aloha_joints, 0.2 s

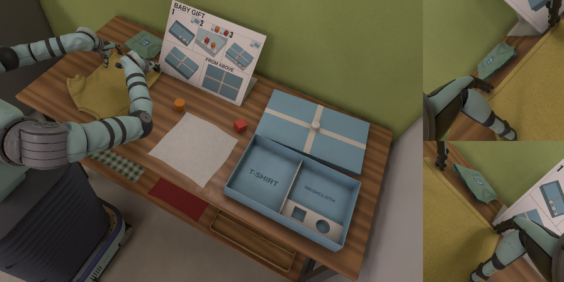R joints 59 26 -45 72 45 -78 72, 649 -107 21, 5 0 -100, 100 0 5, 81, tips 13 -11 103, 18 90 104, 4 89 105. L joints 59 22 -40 67 43 -78 66, 660 100 20, 4 0 -100, -100 1 -4, 81, tips 13 10 103, 18 -89 104, 4 -90 105. Torso joints 230. Base. Camera -109 -740 994, 51 21 -83, 47 -88 7
[1.032, 0.380, -0.693, 1.173, 0.746, -1.357, 1.157, 1.00, 0.013, 0.010, 0.103, 0.018, -0.089, 0.104, 0.004, -0.090, 0.105, 1.032, 0.460, -0.788, 1.264, 0.788, -1.363, 1.262, 1.00, 0.013, -0.011, 0.103, 0.018, 0.090, 0.104, 0.004, 0.089, 0.105, 0.230, 0.000, 0.000, 0.000]

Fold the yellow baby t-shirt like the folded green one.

[1.041, 0.383, -0.684, 1.183, 0.759, -1.379, 1.158, 1.00, 0.013, 0.011, 0.103, 0.018, -0.089, 0.104, 0.004, -0.090, 0.105, 1.041, 0.464, -0.779, 1.274, 0.804, -1.384, 1.262, 1.00, 0.013, -0.010, 0.103, 0.018, 0.090, 0.104, 0.004, 0.090, 0.105, 0.230, 0.000, 0.000, 0.000]
